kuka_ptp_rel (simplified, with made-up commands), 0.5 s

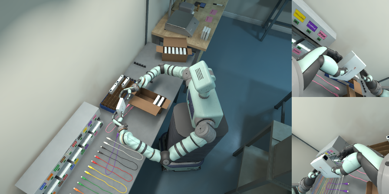R joints 46 52 -34 113 39 -31 142, 574 -83 238, 25 97 1, 95 -25 -18, 33, tips 13 17 105, 20 62 106, 5 62 105. L joints 54 28 -15 80 113 -61 65, 605 36 240, -25 -97 -1, -95 24 18, 18, tips 13 -24 104, 19 -54 105, 6 -54 105. Torso joints 237. Base. Camera 492 697 1348, -6 -58 -81, -100 5 3

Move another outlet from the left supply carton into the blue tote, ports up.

R: PTP_REL {A1 -1.22, A2 -6.37, A3 0.99, A4 -1.51, A5 -5.13, A6 -1.16, A7 1.82}
R: GRIP(32.8)
L: PTP_REL {A1 0.00, A2 -0.02, A3 0.01, A4 -0.06, A5 0.03, A6 -0.02, A7 -0.06}
L: GRIP(3.3)
